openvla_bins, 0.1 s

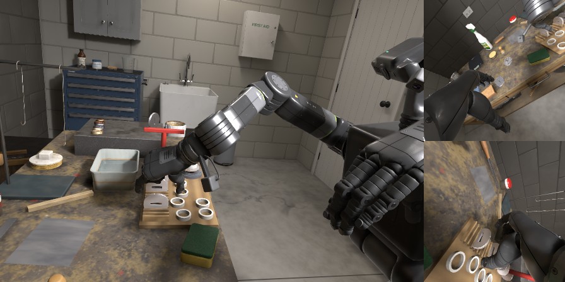R -127 117 648, -19 64 74, -98 -4 -21, 54, tips 15 -1 124, 15 94 125, 7 44 75, -10 40 66, -22 39 60. L 210 94 348, -12 94 32, 98 6 19, 96, tips 15 12 123, 21 -106 124, 4 -106 125, -13 -107 122, -28 -104 102. Base. Camera 411, 12 -94 -32

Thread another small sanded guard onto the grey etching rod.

128 130 129 128 128 128 143 128 128 128 128 128 128 128 128 128 128 128 128 128 128 128 128 128 128 128 128 128 255 128 128 128 128 128 128 128 128 128 128 128 128 128 128 128 128 128 128
